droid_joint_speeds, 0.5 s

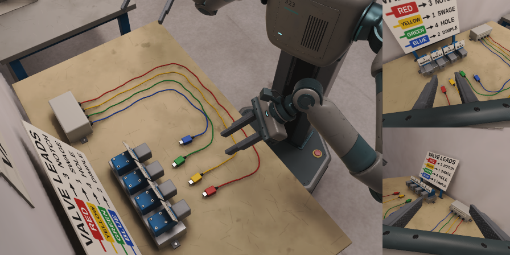R joints -24 31 82 144 -83 80 -16, 337 -490 1125, 93 23 -28, 26 -96 8, 128. L joints 66 31 -52 131 -122 87 42, 572 21 1091, 49 -51 -70, -69 -72 5, 46. Torso joints 718. Camera 1082 282 2044, -43 -33 -84, -59 80 -1

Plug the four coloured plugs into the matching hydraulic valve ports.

[0.00, 0.00, 0.00, 0.00, 0.00, 0.00, 0.00, 0.00, -0.27, -0.13, -0.30, -0.11, -0.51, 0.23, 0.36, 0.64, 0.000]
